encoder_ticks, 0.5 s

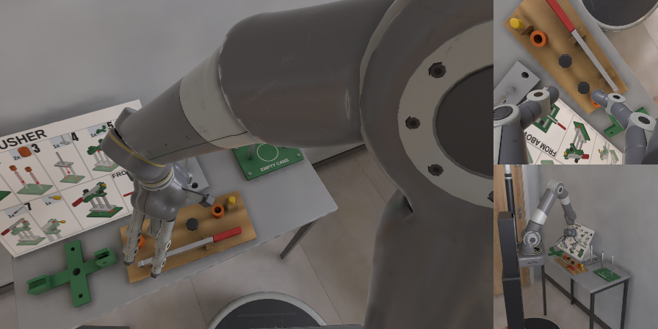R joints -9 25 36 122 -35 47 -109, 400 284 172, -1 -1 -100, -92 39 0, 45, tips 0 -36 176, 30 125 157, 0 33 178, -30 124 157. Torso joints 787. Base. Camera 169 170 804, 49 -8 -87, -4 -100 7
1949,2338,2455,3432,1646,2579,807,45,0,-36,176,30,125,157,0,33,178,-30,124,157,787,0,0,2048

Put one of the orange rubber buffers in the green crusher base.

1761,2499,2408,3320,1544,2549,927,46,0,-36,176,30,125,157,0,34,178,-30,125,157,787,0,0,2048
